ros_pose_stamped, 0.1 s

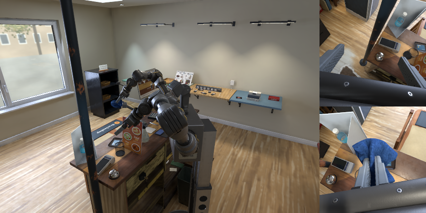R 553 -356 442, 63 2 -78, 2 -100 -1, 10. L 442 197 489, 69 -20 -70, -28 -96 0, 110. Base. Camera 278 1133 1001, -5 -92 -38, -100 6 0
right_pose: {position: {x: 0.5535, y: -0.3555, z: 0.4416}, orientation: {x: -0.943, y: -0.010, z: -0.334, w: 0.007}}
right_gripper: {position: 0.0101}
left_pose: {position: {x: 0.4423, y: 0.1971, z: 0.4894}, orientation: {x: 0.911, y: -0.132, z: 0.386, w: 0.057}}
left_gripper: {position: 0.1100}
base: {forward: 0.0000, left: 0.0000, turn_left: 0.000}

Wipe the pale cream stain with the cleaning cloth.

right_pose: {position: {x: 0.5509, y: -0.2988, z: 0.4385}, orientation: {x: -0.944, y: 0.023, z: -0.330, w: -0.005}}
right_gripper: {position: 0.0062}
left_pose: {position: {x: 0.4429, y: 0.1971, z: 0.4888}, orientation: {x: 0.912, y: -0.132, z: 0.385, w: 0.057}}
